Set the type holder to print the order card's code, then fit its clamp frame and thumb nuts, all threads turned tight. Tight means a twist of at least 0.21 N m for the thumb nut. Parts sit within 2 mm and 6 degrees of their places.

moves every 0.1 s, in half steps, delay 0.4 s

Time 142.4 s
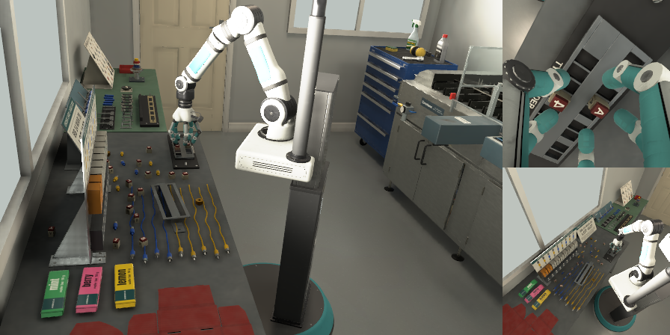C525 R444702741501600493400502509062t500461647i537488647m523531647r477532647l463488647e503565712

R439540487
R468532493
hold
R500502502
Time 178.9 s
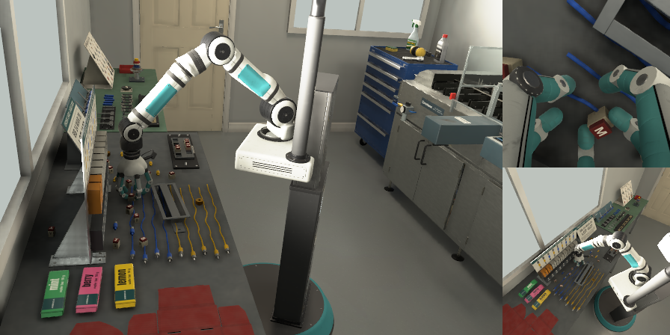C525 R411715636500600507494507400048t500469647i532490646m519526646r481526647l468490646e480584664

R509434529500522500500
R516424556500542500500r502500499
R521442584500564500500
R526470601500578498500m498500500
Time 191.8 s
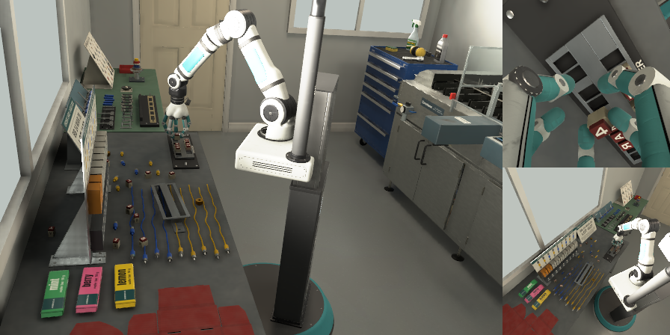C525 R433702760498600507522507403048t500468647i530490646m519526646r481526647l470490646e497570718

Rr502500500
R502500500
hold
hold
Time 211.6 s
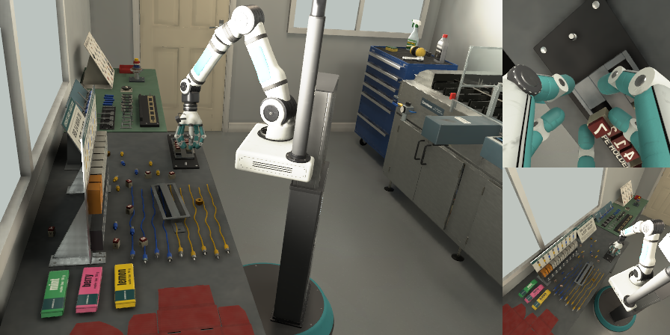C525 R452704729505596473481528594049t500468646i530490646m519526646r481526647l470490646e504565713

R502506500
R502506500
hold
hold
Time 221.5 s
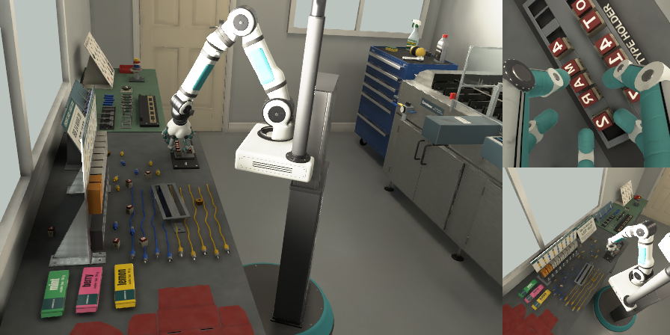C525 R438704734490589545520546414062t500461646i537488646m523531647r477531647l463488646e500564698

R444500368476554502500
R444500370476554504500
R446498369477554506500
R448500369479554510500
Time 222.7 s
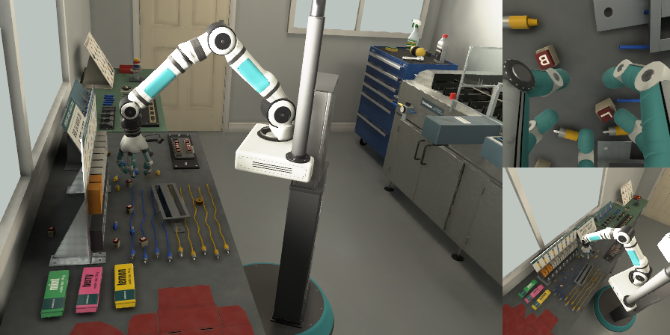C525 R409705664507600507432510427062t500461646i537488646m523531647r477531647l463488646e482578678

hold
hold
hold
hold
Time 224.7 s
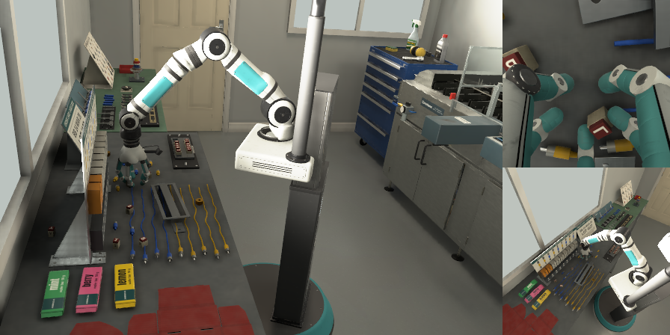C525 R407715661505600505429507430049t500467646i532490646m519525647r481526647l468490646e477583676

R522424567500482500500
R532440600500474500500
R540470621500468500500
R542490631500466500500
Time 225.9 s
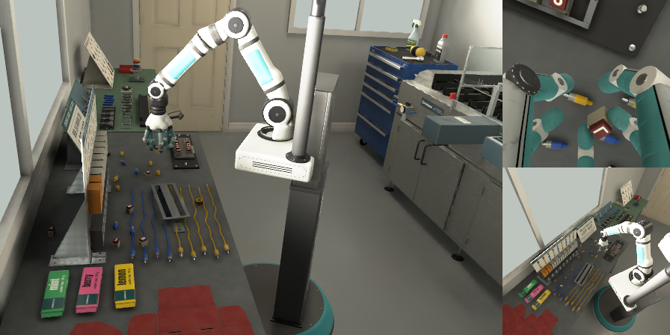C525 R424699713502600506468506405049t500467646i532490646m519525647r481526647l468490646e495566697

R542498633500466500500
R539500629500466500500
R538504621502468500500
R528516590502476500500
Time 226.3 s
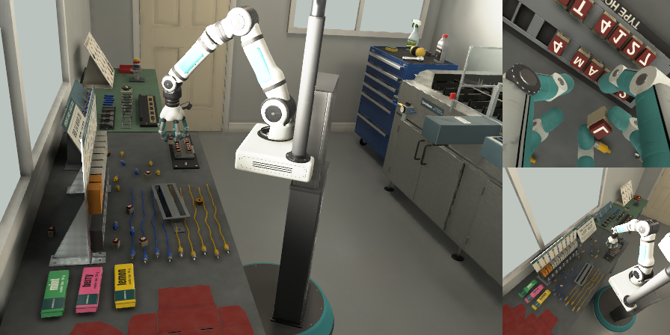C525 R433699741500600506494506400049t500467646i532490646m519525647r481526647l468490646e500565707

R518522554502486500500
R508516521502494500500
R501504506
hold
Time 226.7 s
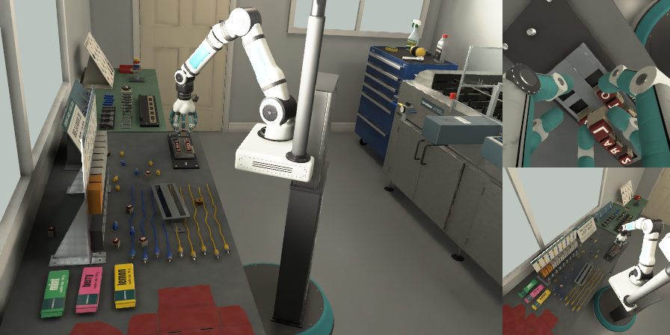C525 R441699768499600506518506402049t500467646i532490646m519525647r481526647l468490646e502567719

hold
hold
hold
R502498498
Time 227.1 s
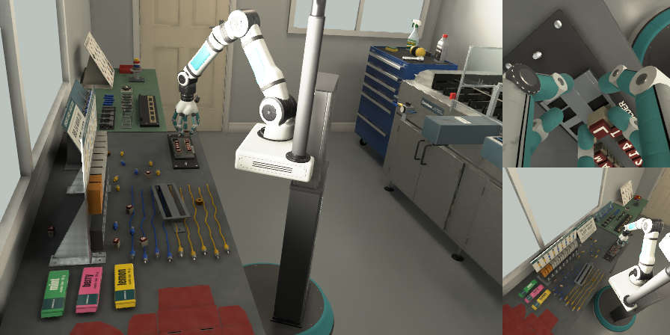C525 R442702773499600506522506403049t500467646i532490646m519525647r481526647l468490646e501570723

R501498496
hold
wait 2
R502506500500502500500
R502514500500504500500
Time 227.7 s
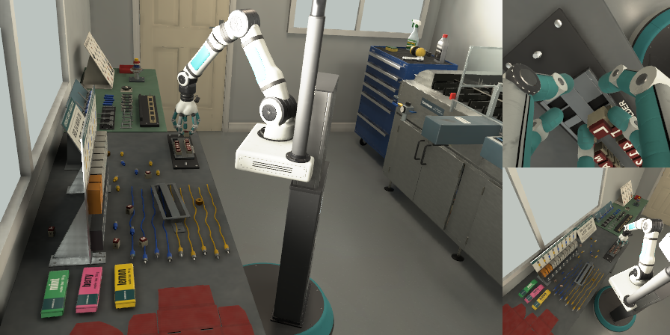C525 R442702773499600507522507403049t500467646i532490646m519525647r481526647l468490646e501570723

R502520500500504500500
R502520500500504502500
R502518500
R504516499
R502514500
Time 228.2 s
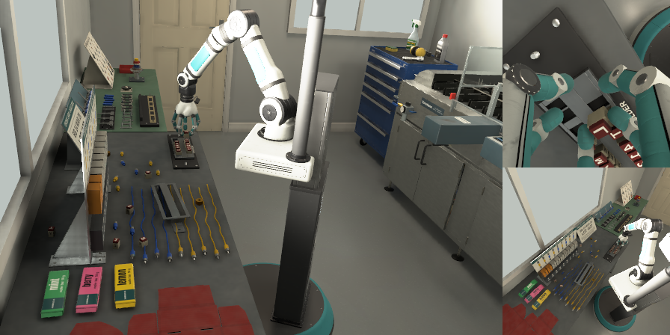C525 R442704772499600507520507402049t500467646i532490646m519525647r481526647l468490646e500570723

R502510500
R502506500
R502504500
hold
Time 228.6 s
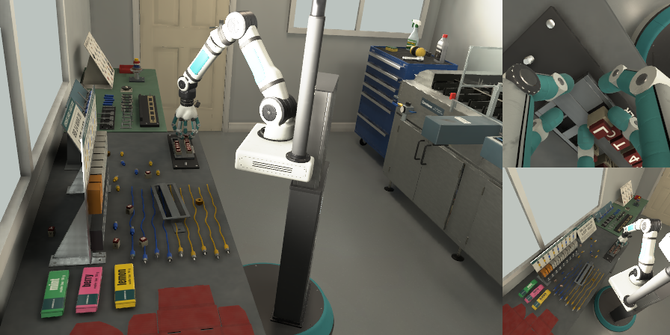C525 R442709772499600507519507402049t500467646i532490646m519525647r481526647l468490646e498572725

hold
hold
R500498502t500499500
R501498504t500497500i502499500m500503500r499502500l498499500
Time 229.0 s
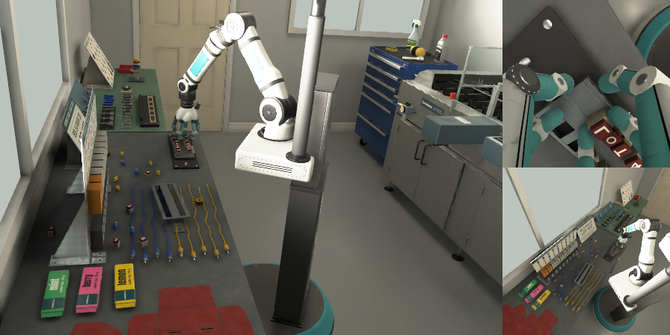C525 R442710772499600507519507402048t500467646i532490646m519525647r481526646l468490646e497573725

Rt500495500i505499500m503506500r497505500l495499500
R502498502t500495500i505498500m503506500r496506500l495498500
R502496502i504499500m503506500l496499500
R502494500m501503500
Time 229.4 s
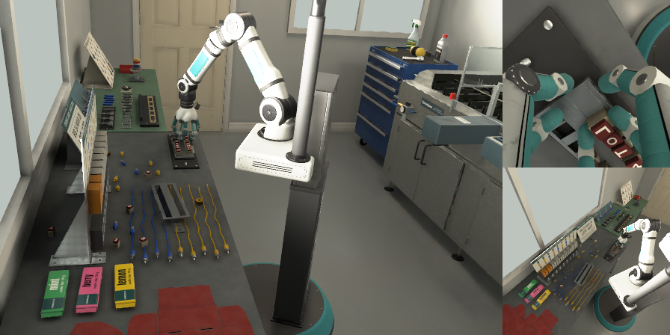C525 R442711773499600507519507402049t500467646i532490646m520525647r481526646l468490646e497573726

R502492500
R502488498
R501474494
R501458484500498500500
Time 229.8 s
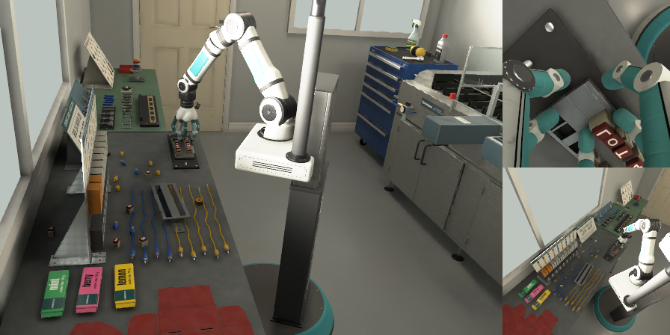C525 R442710773499600507519507402061t500461646i536488646m523531647r477531646l464488646e497573726

R499452447500494500500
R498458407502492500500
R495474381502490500500
R495492369502488500500
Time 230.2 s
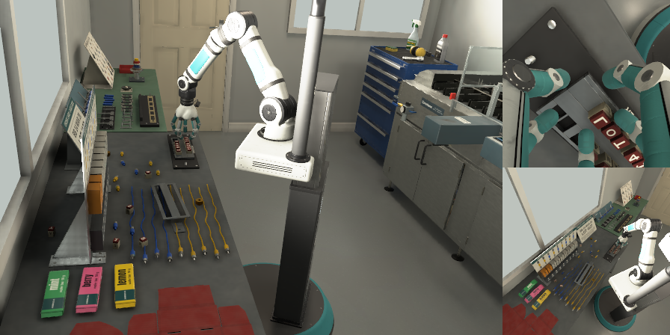C525 R442706772498600507519507402062t500461646i537488646m523532647r477532646l463488646e499572724

R495500367500486500500
R495500367500486500500
R494498365500488502500
R496498365500488502500
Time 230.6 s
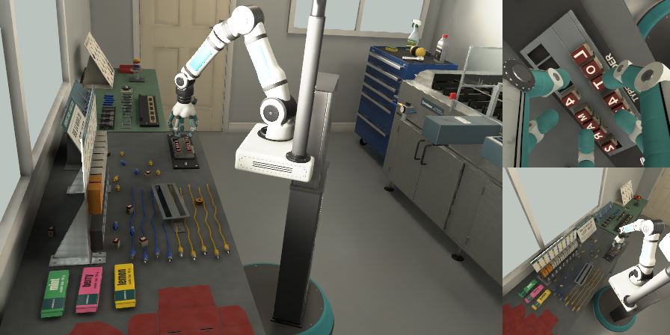C525 R441699752498600508525508404062t500461646i537488646m523532647r477532646l463488646e504565713

R497498367500488500500
R495500367500488500500
R495500367498488500500
R494500365498488502500
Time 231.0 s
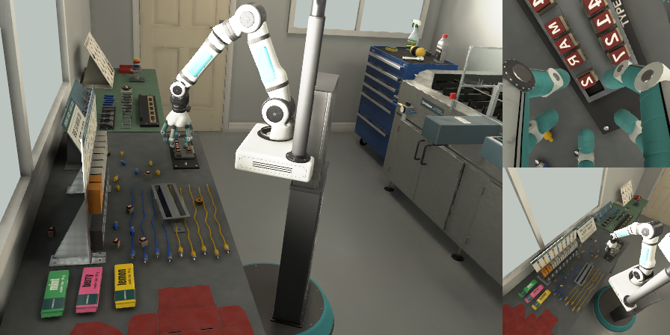C525 R439699726497599510533510406062t500461646i537488646m523532647r477532646l463488646e507561701

R494498365500488502500
R495498367500486500500
R495498367498486500500
R493500367498488502500
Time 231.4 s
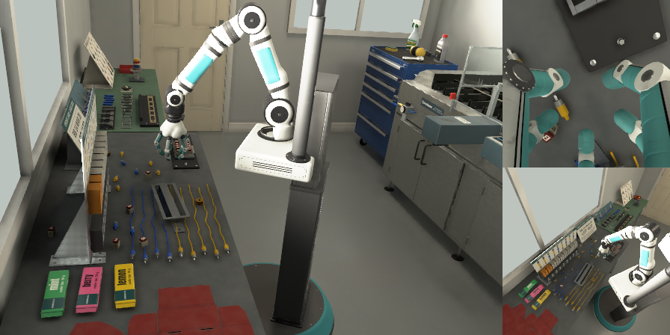C525 R438699693496599511543511410062t500461646i537488646m523532647r477532646l463488646e508560691

R493500367500488502500
R494498365500488500500
R494498365500488500500
R495500367498488500500
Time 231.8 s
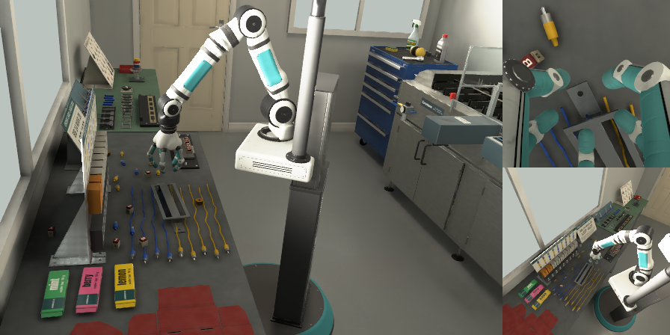C525 R436699664494599511551513415062t500461646i537488646m523532647r477532646l463488646e506562681

R495500367498488502500
R495498367500488502500
R495498367500486502500
R495498367500486502500
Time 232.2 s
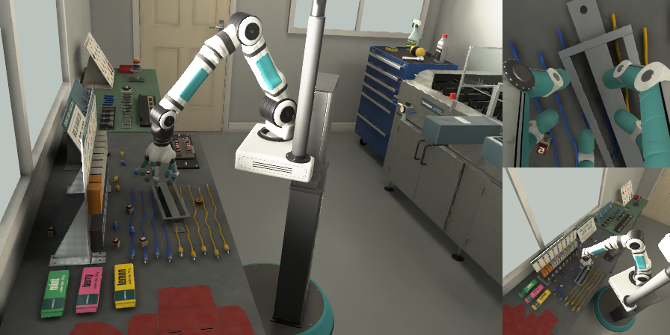C525 R434699638492599512558515420062t500461646i537488646m523532647r477532646l463488646e502566669

R495498369498488500500
R495500369498488500500
R493510371500488502500
R495522379500488502500
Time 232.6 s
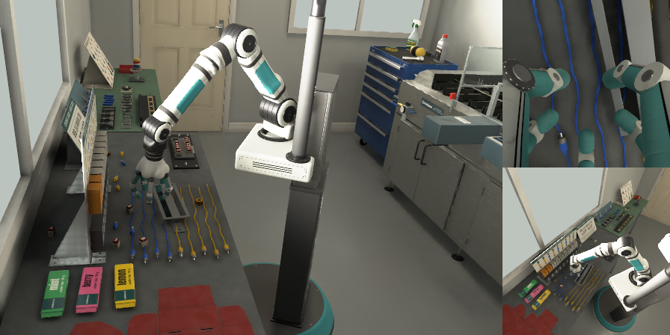C525 R433699609490599512565516426062t500461646i537488646m523532647r477532646l463488646e499574655

R498534411498490502500
R499536449
R498522480
hold
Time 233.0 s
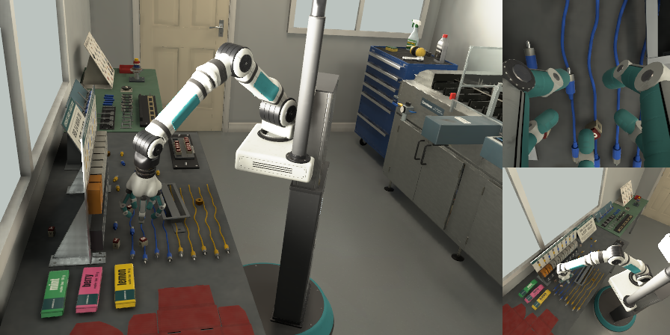C525 R431701576488599512572517433062t500461646i537488646m523532647r477532646l463488646e495587639

hold
hold
hold
hold
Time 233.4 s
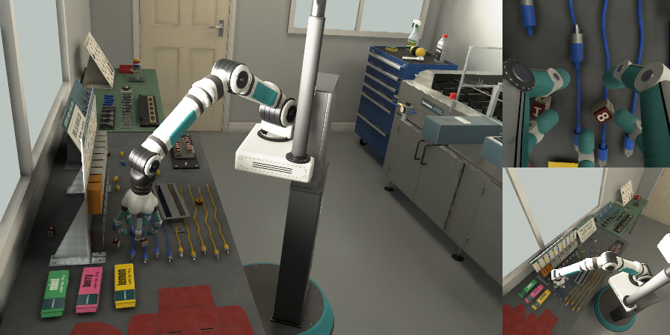C525 R430707566487599512574517435062t500461646i537488646m523532647r477532646l463488646e493598631

R503498504
hold
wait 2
R504514501500498500500t500503500i497501500m498497500r502497500l503501500
R506528501t500505500i496501500m497495500r503496500l504501500
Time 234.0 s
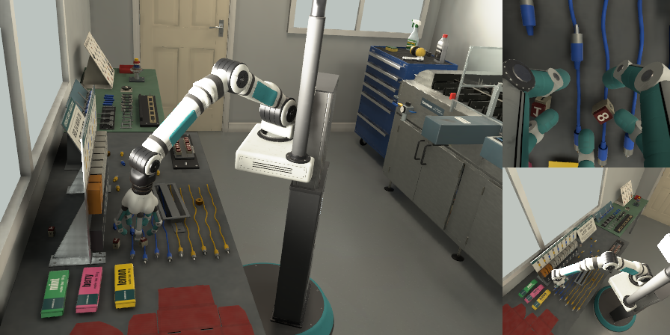C525 R430707566487599511574517435062t500461646i537488646m523532647r477532646l463488646e494598631

R506530501502498500500i496501500l504501500
R504520501t500504500i496501500m497496500r503496500l504501500
R502512502t500501500i499501500m499498500r501499500l502501500
R502502502i499501500r501499500
Rt500502500i498501500r501498500l502501500
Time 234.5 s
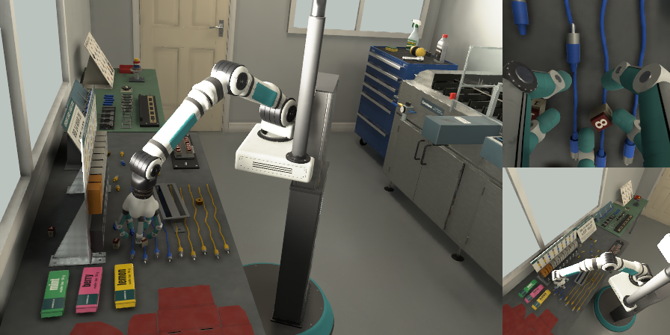C525 R431712566487599511575517436056t500464646i534489646m521529647r479529646l466489646e493599630

Rt500501500i499500500m498498499r501499500l501500500
Ri499500500
Rt500501500i499500500r501499500l501500500
hold
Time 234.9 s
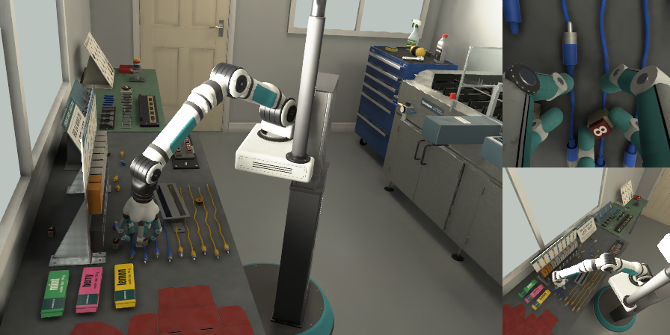C525 R431714566487598512575517436051t500466646i532490646m520526647r480527646l468490646e493601629

R502494502m499499500
R500478502m500501500
R501458508500504500500
R504434536500524500500
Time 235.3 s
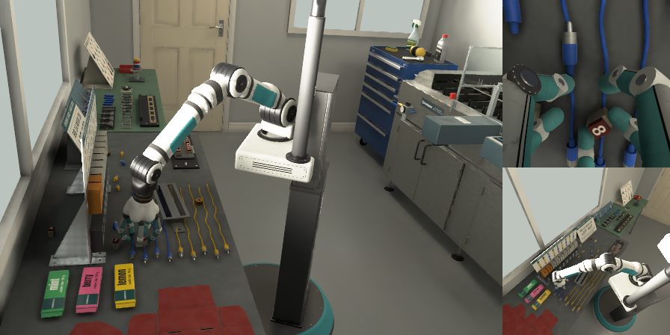C525 R431714566487598512575517436048t500468646i531490646m519525646r480526647l469490646e493601630

R506424568500546500500m499501500
R507442598500568500500
R509470620500586500500r502500499
R509490630500592500500
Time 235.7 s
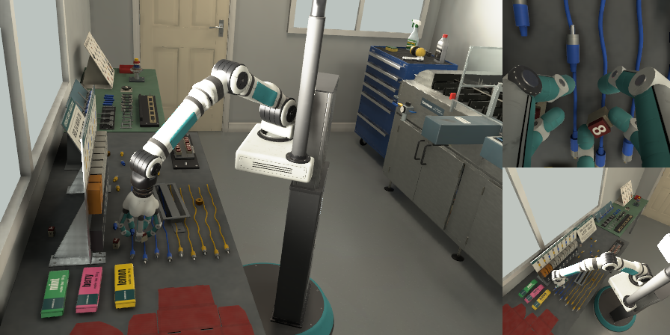C525 R431710566487598512574517435048t500468646i530490646m519526646r481526647l470490646e493599631

R509496630502592500500
R509498630502594500500m499499500r502500500
R509498630500594500500
R509498632500592500500
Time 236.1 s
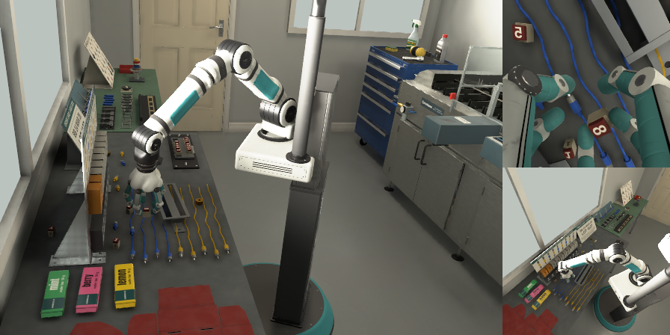C525 R433698589495599516528517405048t500469646i530490646m519526647r481526646l470490646e495585642

R509498632502592498500
R511498632502592498500m498499500
R511498630500592500500
R511498630500592500500
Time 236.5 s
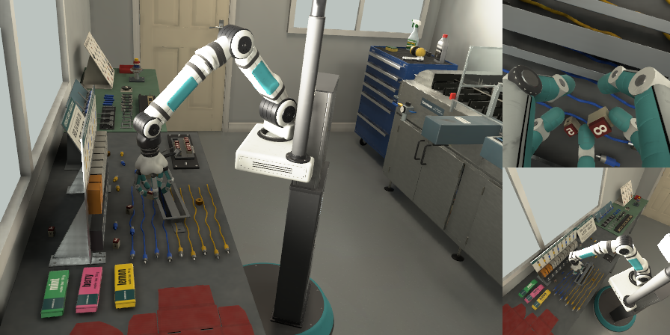C525 R435698618506599515460516410048t500469646i530490646m519526647r481526647l470490646e495575656

R509498632502592500500r501499500
R511498632502590500500
R511498630502590500500
R511498632502592500500
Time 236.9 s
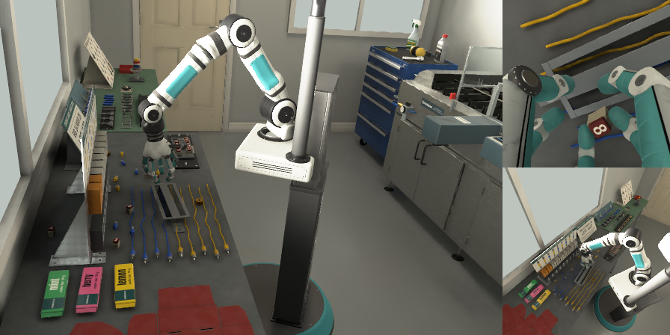C525 R437698646515599507412517456048t500469646i530490646m519526647r481526647l470490646e496569671

R511498632502592500500m498500499
R513498630500590500500
R513498630500590500500
R511500628502590500500
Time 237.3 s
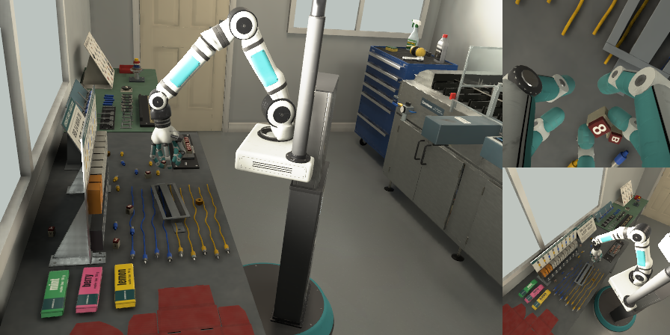C525 R439698674517598495404518523048t500469646i530490646m519525647r481526647l470490646e499564685

R511504620502584500500
R510514588502562500500
R507522554502536500500
R502516522502516500500r502500499
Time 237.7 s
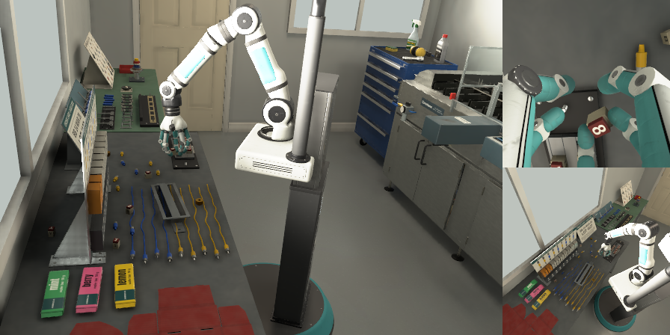C525 R441698698512598486435518573047t500469646i530490646m519525647r481525647l470490646e503562697

R501504506
hold
hold
hold
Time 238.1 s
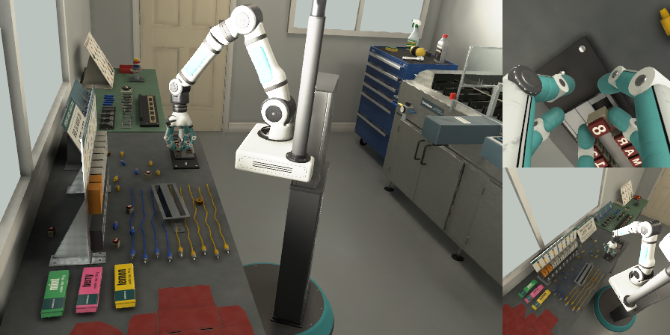C525 R442702718504598482478518596047t500469646i530490646m519526646r481525647l470490646e503563705

hold
Rm498501500r502500500
R502500500
hold
Rm498500500
